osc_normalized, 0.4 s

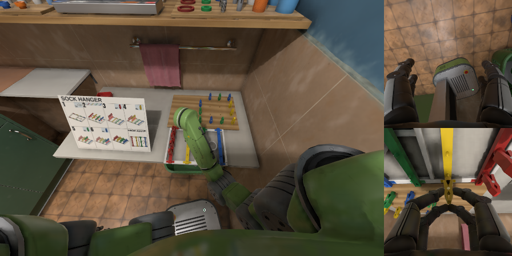R 535 -86 888, 51 -13 -85, 24 97 0, 11, tips 18 -12 146, 18 15 146, -18 5 143, -18 -5 143. L 83 440 684, 0 0 -100, 91 -42 0, 126, tips 18 74 147, 18 -74 147, -18 -74 147, -18 74 147. Base. Head -12 54. Camera 103 -14 1471, 57 -12 -81, -20 -98 0

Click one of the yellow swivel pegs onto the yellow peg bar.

[-0.007, -0.006, -0.030, 0.047, 0.025, -0.015, 1.00, 0.000, 0.000, 0.000, 0.000, 0.000, 0.000, 0.000, 0.000, 0.000, 0.000, 0.000, 0.000, 0.000, 0.000, 0.000, 0.000, 0.000, 0.000, -1.00, 0.000, 0.000, 0.000, 0.000, 0.000, 0.000, 0.000, 0.000, 0.000, 0.000, 0.000, 0.000, 0.000, 0.000, 0.000, 0.000, 0.000]
